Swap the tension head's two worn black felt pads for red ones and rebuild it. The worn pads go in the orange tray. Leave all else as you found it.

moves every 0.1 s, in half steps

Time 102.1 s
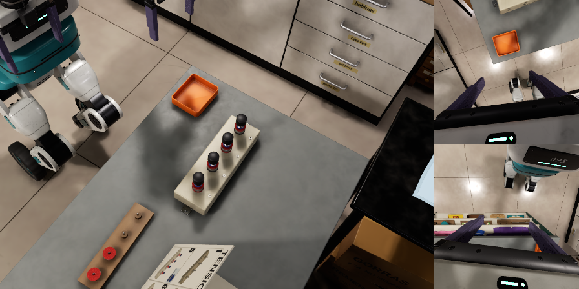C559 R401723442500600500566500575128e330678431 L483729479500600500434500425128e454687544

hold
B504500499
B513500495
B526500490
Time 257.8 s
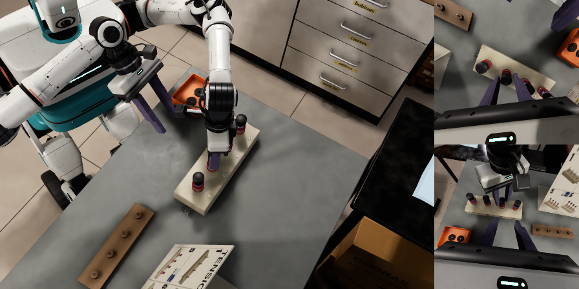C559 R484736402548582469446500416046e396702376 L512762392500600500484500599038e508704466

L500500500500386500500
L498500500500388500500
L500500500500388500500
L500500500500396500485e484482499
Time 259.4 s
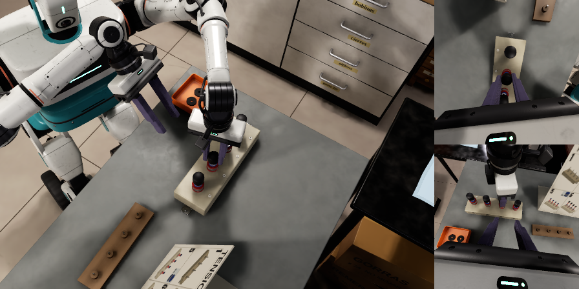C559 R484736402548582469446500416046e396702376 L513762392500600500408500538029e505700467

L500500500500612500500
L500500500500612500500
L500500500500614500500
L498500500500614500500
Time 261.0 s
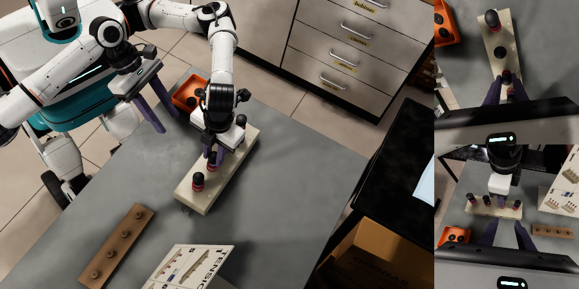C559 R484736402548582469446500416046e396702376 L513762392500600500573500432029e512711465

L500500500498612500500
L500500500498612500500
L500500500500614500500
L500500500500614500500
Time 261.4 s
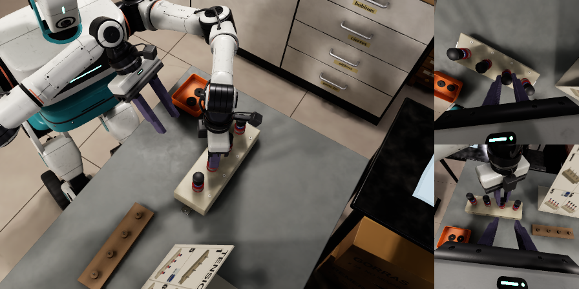C559 R484736402548582469446500416046e396702376 L513762392500600500495500400029e513714464

L500500500498612500500
L500500500498612500500
L500500500500614500500e500502498
L500500500500606500510
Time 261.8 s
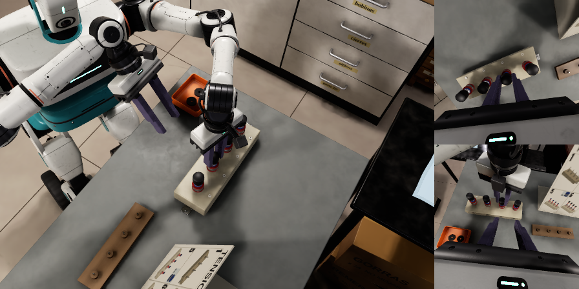C559 R484736402548582469446500416046e396702376 L513762392500600500427500431029e514716464

L500500500500564500500
L500500500500522500500
hold
L500500500500492500500
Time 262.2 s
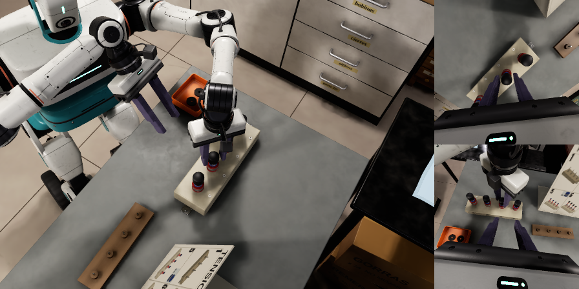C559 R484736402548582469446500416046e396702376 L513762392500600500406500466039e514716464

L500500500500450500500
L500500500500408500500
L498500500500390500500
L498500500500386502500
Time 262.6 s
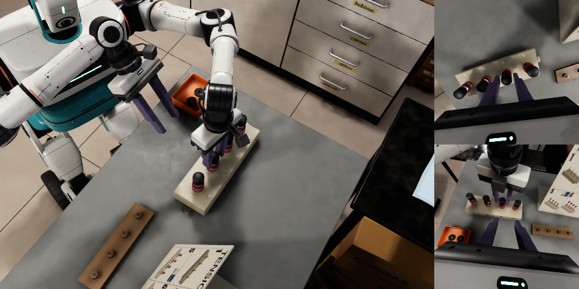C559 R484736402548582469446500416046e396702376 L512762392500600500441501419039e514715464

L500500500500386502500
L502500500500388500500e497486505
L500498500500388500500
L500498500500386500500
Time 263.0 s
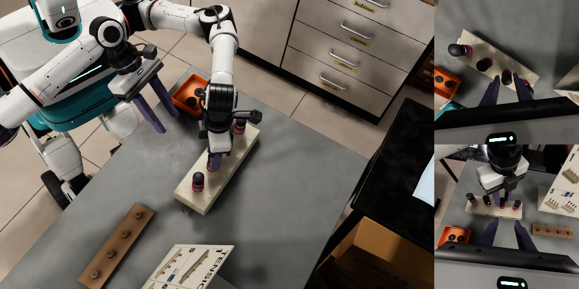C559 R484736402548582469446500416046e396702376 L512762392500600500524500403039e513713465

L500500500500386500500
L500502500500388500500
L500500500500388500500
L500500500500386500500e493484505
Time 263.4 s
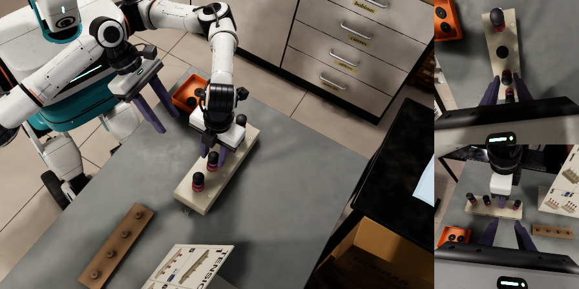C559 R484736402548582469446500416046e396702376 L512762392500600500590500456039e512712465

L500500500500386500500
L500500500500388500500
L500498500500388500500
L500500500500388500500
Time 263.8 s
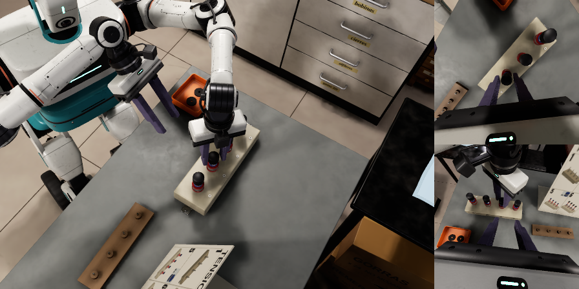C559 R484736402548582469446500416046e396702376 L513762392499600500591500541039e511708466

L500500500500388498500
L500500500500386498500
L498500500500386500500e489482504
L500500500500388500500
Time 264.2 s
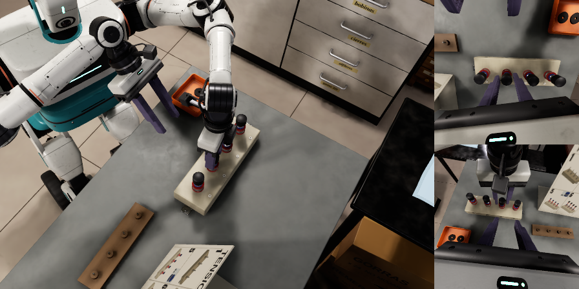C559 R484736402548582469446500416046e396702376 L512762392500600500527500596039e509705466

L500498500500388500500
L500500500500386500500
L500500500500386500500
L500500500500388500500
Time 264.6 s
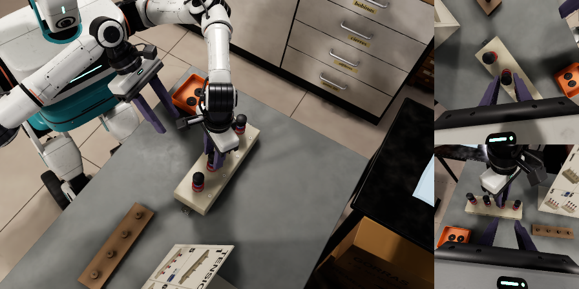C559 R484736402548582469446500416046e396702376 L512762392500600500443500582039e507703466

L500500500500388500500
L500500500500394500484e484482501
L500500500500434500500
L500498500500478500500
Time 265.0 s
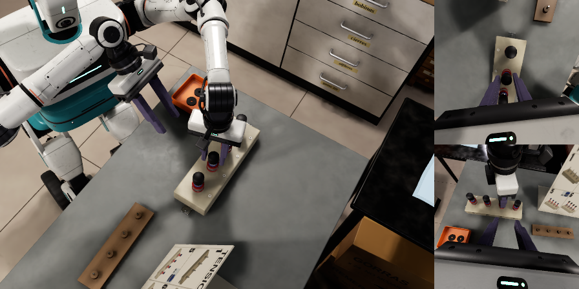C559 R484736402548582469446500416046e396702376 L513762392500600500403500525030e504699466

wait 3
L500500500500500500490
hold
hold
L500500500500550500500
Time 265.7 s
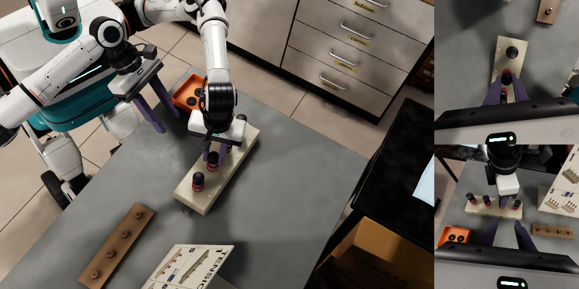C559 R484736402548582469446500416046e396702376 L513762392500600500404500529029e504699466

L500500500500598500500
L500500502500612500500
L500500500500612500500
L500500500500612500500
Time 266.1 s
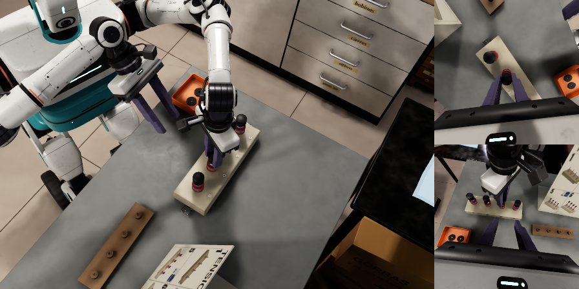C559 R484736402548582469446500416046e396702376 L513762392500600500459500591029e507703467

L500500500500614500500
L500500500500614500500
L500500500500612500500e506508499
L500500500500612500500
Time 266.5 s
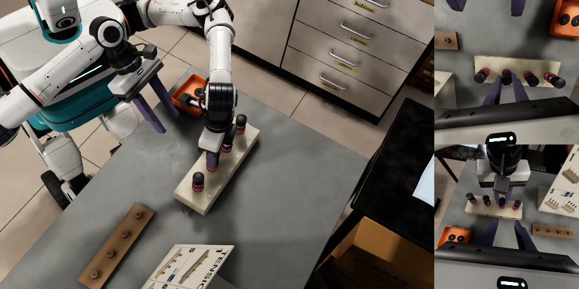C559 R484736402548582469446500416046e396702376 L513762392500600500534500594029e510706466

L500500500500614500500
L500500500500614500500
L500500500500614500500
L500500500500612500500
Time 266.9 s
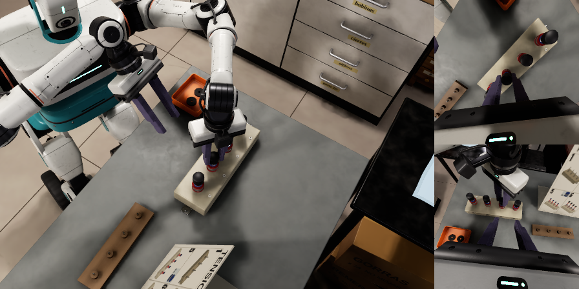C559 R484736402548582469446500416046e396702376 L513762392500600500597500523029e511709466

L500500500500612500500
L500500500500614500500
L500500500500614500500e502506498
L500500500500612500500
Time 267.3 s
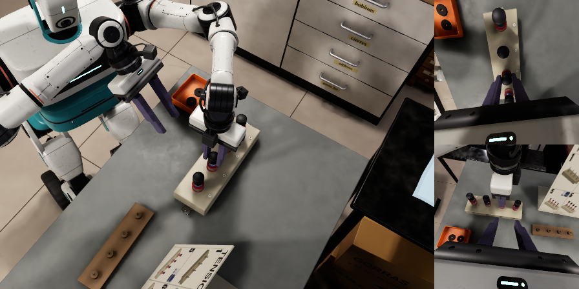C559 R484736402548582469446500416046e396702376 L513762392500600500580500440029e513711465

L500500500500612500500
L500500500500614500500
L500500500500614500500
L500500500498614500500
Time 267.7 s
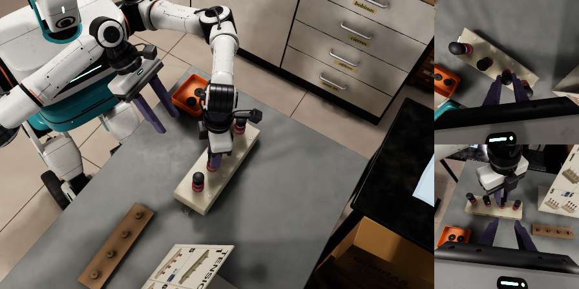C559 R484736402548582469446500416046e396702376 L513762392500600500506500400029e513714464

L498500500498614500500
L498500500500612500500
L498500500500612500500e500502500
L498500500500614500500
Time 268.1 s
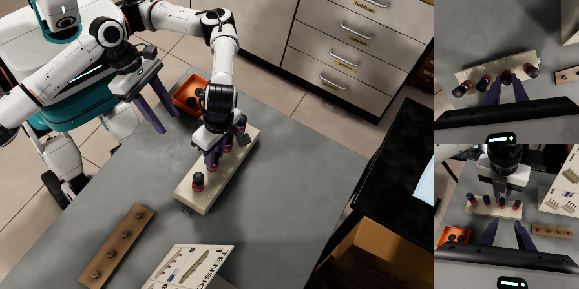C559 R484736402548582469446500416046e396702376 L513762392500600500427500431029e514716464

L500500500500606500510
L500500500500566500500
hold
hold
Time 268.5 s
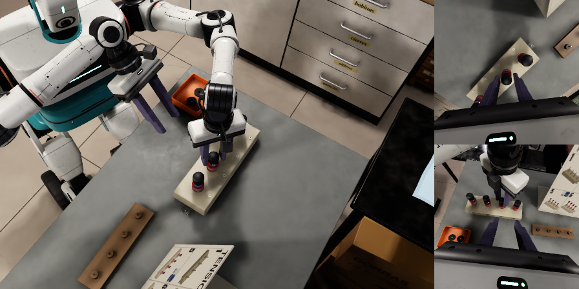C559 R484736402548582469446500416046e396702376 L513762392500600500406500466039e514717464

L500502502500492500500
L500502502500454500500
L500500500500414500500
L500500498500396500500
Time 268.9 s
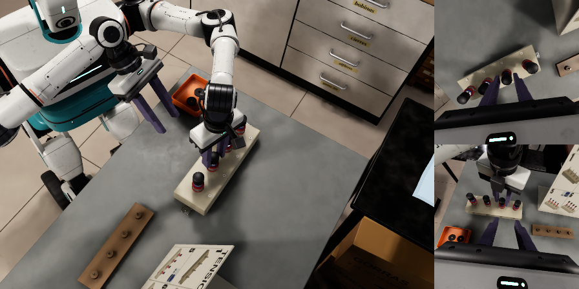C559 R484736402548582469446500416046e396702376 L513762392500600500430500428039e514716464

L500500500500392500500
L500498500498394500500e498488508
L500498500498394500500
L500500500500392502500
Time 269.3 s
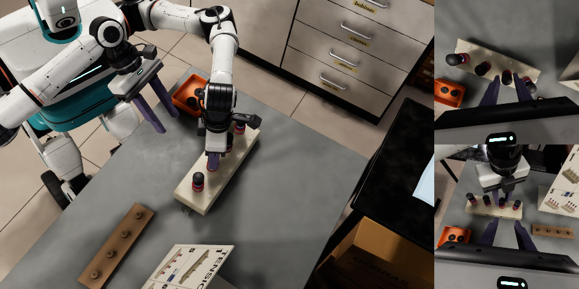C559 R484736402548582469446500416046e396702376 L513762392500600500506500400039e514714465

L498502500500394502500
L500500500500394500500
L500498500500394500500e495486503
L500500500500394500500
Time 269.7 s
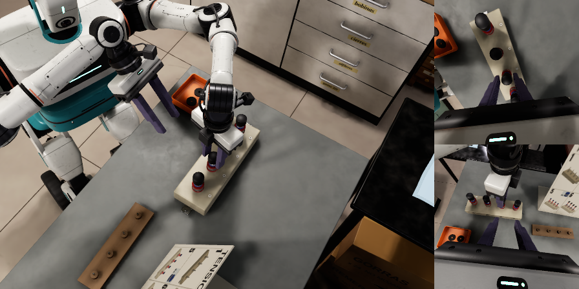C559 R484736402548582469446500416046e396702376 L512762392500600500577500436039e513712465

L500500500500392500500
L500500500500392500500
L500500500500394500500
L500500500500394500500
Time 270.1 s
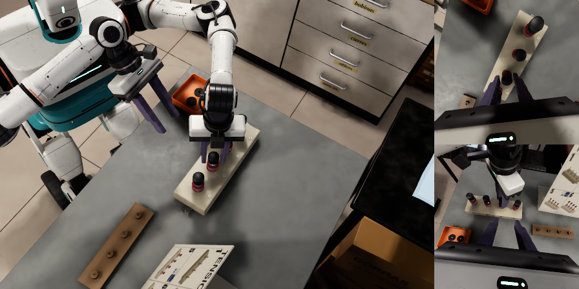C559 R484736402548582469446500416046e396702376 L512762392500600500599500514039e512710465

L500500500500394500500e491484504
L500500500500394500500
L500498500500394500500
L500498500500394500500
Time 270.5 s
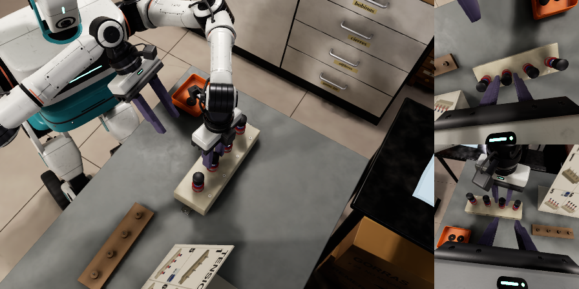C559 R484736402548582469446500416046e396702376 L513762392500600500557500582039e510707466

L500500500500392500500
L498500500500392500500
L500500500500394498500
L500500500500394500500e487482502
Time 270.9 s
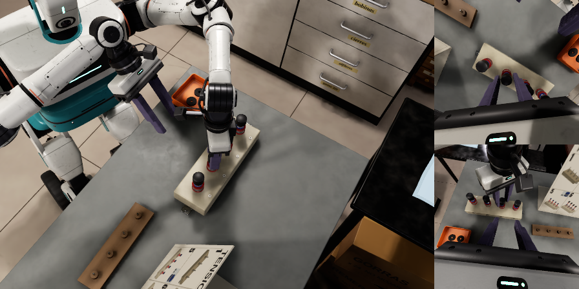C559 R484736402548582469446500416046e396702376 L512762392500600500478500598039e509705466

L500500500500400500484
L500500500500438500500
L500500500500480500500
hold
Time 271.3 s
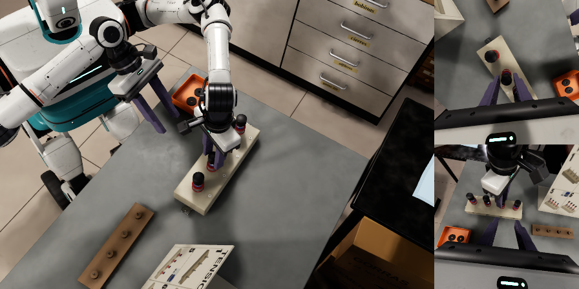C559 R484736402548582469446500416046e396702376 L512762392500600500443500582035e507702467

L500500500
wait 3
L500500502500500500490
hold
hold
L500500500500546500500
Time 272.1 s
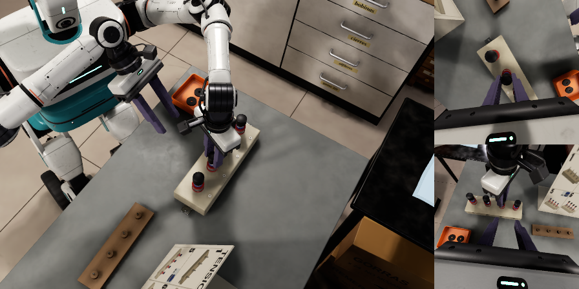C559 R484736402548582469446500416046e396702376 L513762392500600500448500585029e507702467

L500500500500592500500
L500500500500608500500
L500500500500608500500
L500500500500608500500
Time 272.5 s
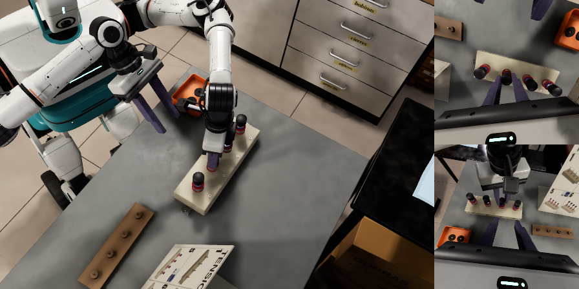C559 R484736402548582469446500416046e396702376 L513762392500600500527500596029e509706466

L500500500500608500500
L500500500500608500500e504506499
L500500500500608500500
L500500500500608500500
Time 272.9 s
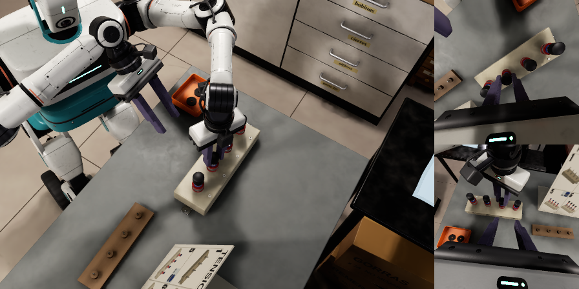C559 R484736402548582469446500416046e396702376 L513762392500600500590500544029e511708466

L500500500500608500500
L500500500500608500500
L500500500500610500500
L500500500500610500500
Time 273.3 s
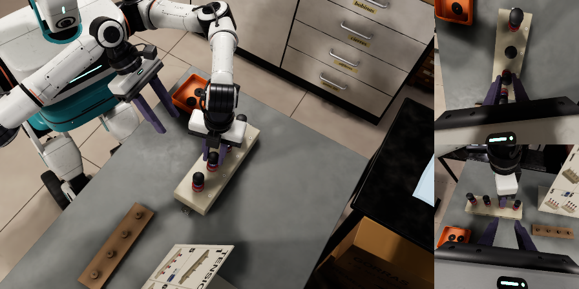C559 R484736402548582469446500416046e396702376 L513762392500600500593501462029e512711465

L500500500500608500500
L498500500498608500500
L498500500498608500500e504504501
L498500500500608500500
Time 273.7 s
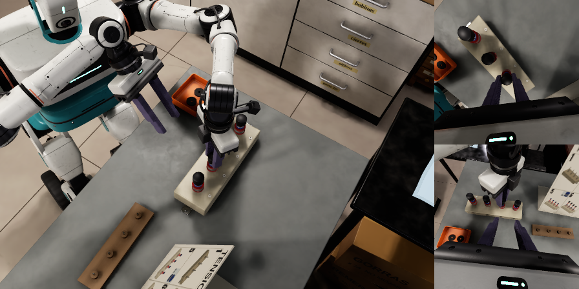C559 R484736402548582469446500416046e396702376 L513762392500600500544500410029e513713465

L498500500500610500500
L500500500500610500500
L500500500500610500500
L500500500500612500500
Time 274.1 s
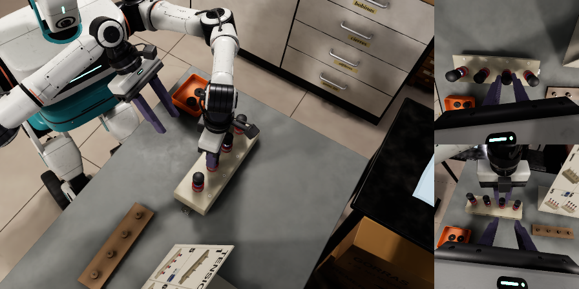C559 R484736402548582469446500416046e396702376 L512762392500600500456500410029e514715464

L500500500500606500500
L500498500500568500500
L498494502
hold
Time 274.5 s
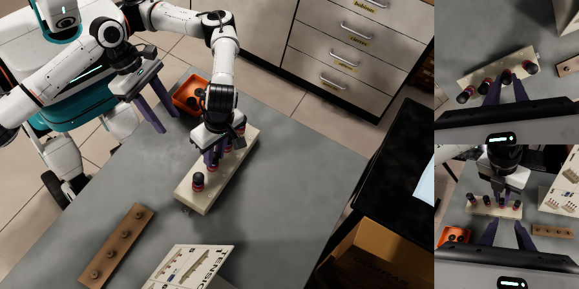C559 R484736402548582469446500416046e396702376 L513762392500600500424500435029e514717464

L500494500
hold
hold
L500494500498502500517
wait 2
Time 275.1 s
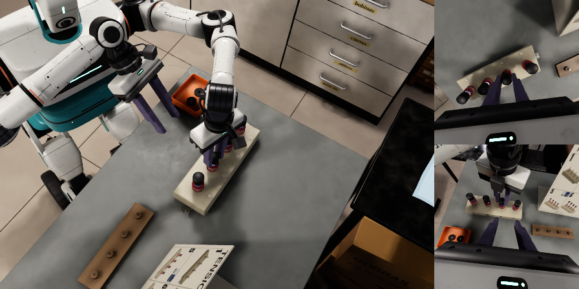C559 R484736402548582469446500416046e396702376 L513762392500600500424500435029e514717464

hold
hold
hold
L500496500
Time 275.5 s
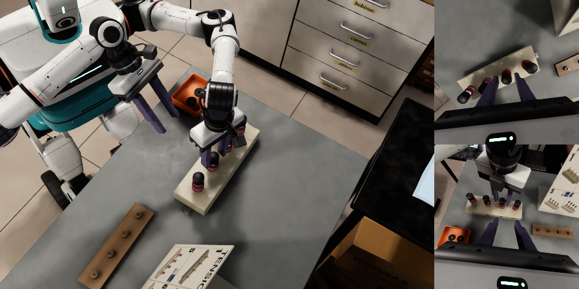C559 R484736402548582469446500416046e396702376 L513761392500600499424500435046e514716464

L500484502
L498464502e485476493
L498440502e471456490
L494432517e476446509
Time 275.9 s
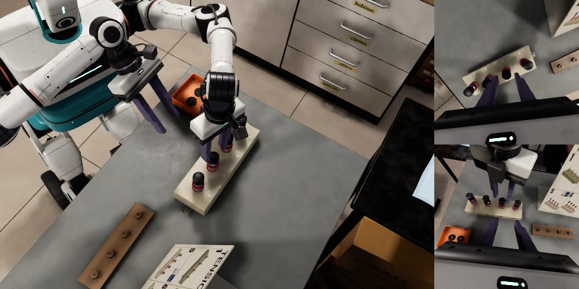C559 R484736402548582469446500416046e396702376 L512753392500600500424500435046e511711463

L487444546e498446542
L482460568e515454568
L479474573e520468571
L481484562502500500500e517480558
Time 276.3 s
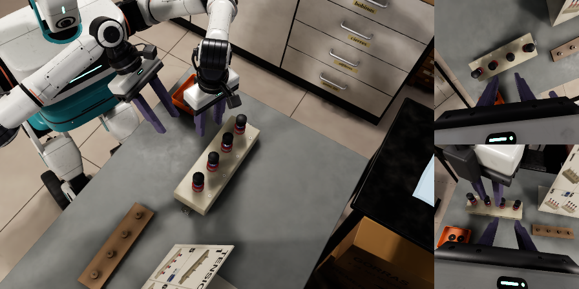C559 R484736402548582469446500416046e396702376 L508743407500600499424500435046e512701476

R500500500 L487490542e509486538
L491496523e502490521
L496500509
hold
